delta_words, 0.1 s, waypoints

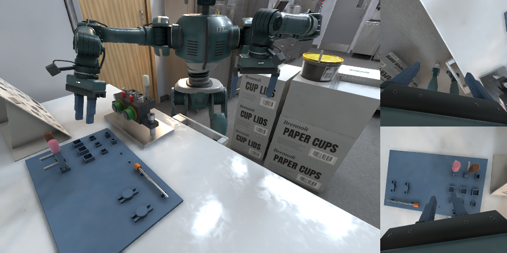R -316 315 501, -17 93 -33, -90 -1 44, 36. L 207 264 588, 0 100 0, -100 0 -5, 110. Base. Camera 498, 1 56 83, 100 -2 0

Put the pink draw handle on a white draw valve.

R left 13 down 3 near 6 L right 0 B500500500
